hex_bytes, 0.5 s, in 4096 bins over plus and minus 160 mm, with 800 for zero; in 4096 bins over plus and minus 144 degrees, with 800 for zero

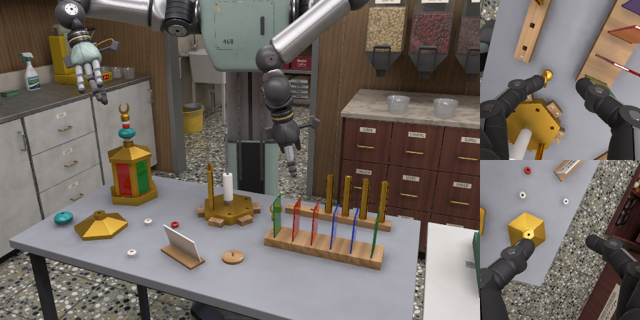R -383 245 1139, 32 90 -29, 13 -35 -93, 53, tips 0 -36 145, 23 103 129, 0 35 147, -23 103 129. L 143 454 1122, 22 97 6, -8 8 -99, 32, tips 0 26 145, 23 -102 129, 0 -24 147, -23 -102 130. Base. Camera 1489, -1 36 93, 100 2 0

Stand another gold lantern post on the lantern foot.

8098007FF80080080093D800800800800800800800800800800800800CD0545A2277D838A3ABE8800800800800800800800800800800800800800800800
